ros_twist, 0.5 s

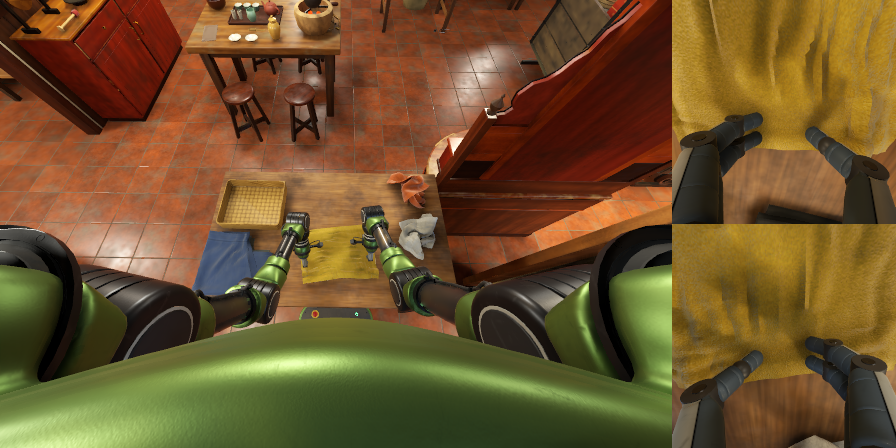R 406 -145 819, 2 0 -100, 100 9 2, 46, tips 0 -32 145, 12 31 147, -12 31 146. L 379 137 818, 1 0 -100, -100 -9 -1, 46, tips 0 32 145, 12 -31 146, -12 -31 146. Base. Head 0 66. Camera 91 0 1813, 41 0 -91, 0 -100 0

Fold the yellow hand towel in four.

right_twist: {linear: {x: 0.000, y: 0.000, z: 0.006}, angular: {x: 0.00, y: 0.00, z: 0.00}}
right_gripper: {position: 0.046}
right_thumb: {thumb_x: 0.000, thumb_y: 0.000, thumb_z: 0.000}
right_index: {index_x: 0.000, index_y: 0.000, index_z: 0.000}
right_middle: {middle_x: 0.000, middle_y: 0.000, middle_z: 0.000}
left_twist: {linear: {x: 0.001, y: 0.000, z: 0.005}, angular: {x: 0.00, y: 0.00, z: 0.00}}
left_gripper: {position: 0.046}
left_thumb: {thumb_x: 0.000, thumb_y: 0.000, thumb_z: 0.000}
left_index: {index_x: 0.000, index_y: 0.000, index_z: 0.000}
left_middle: {middle_x: 0.000, middle_y: 0.000, middle_z: 0.000}
cmd_vel: {linear: {x: 0.000, y: 0.000}, angular: {z: 0.000}}
head: {pan: 0.00, tilt: 0.00}
